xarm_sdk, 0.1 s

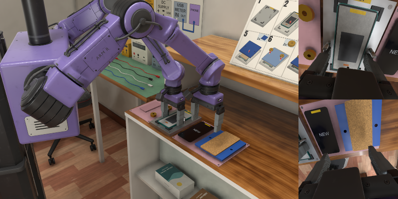R 564 -102 105, 0 0 -100, 42 -91 1, 94. L 499 74 30, -1 0 -100, 42 -91 0, 81. Base. Camera 153 -894 654, 22 86 -46, 97 -26 -2
right.set_servo_cartesian([564.3, -102.2, 105.2, 179.7, -0.1, 24.9])
right.set_gripper_position(850)
left.set_servo_cartesian([499.1, 74.4, 30.3, -179.9, 0.3, 25.0])
left.set_gripper_position(730)
base.move(0.0, 0.0, 0.0)

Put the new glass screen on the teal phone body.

right.set_servo_cartesian([564.2, -102.1, 105.2, 179.7, -0.1, 24.9])
left.set_servo_cartesian([495.2, 80.0, 61.2, -181.0, 0.1, 25.0])
left.set_gripper_position(676)
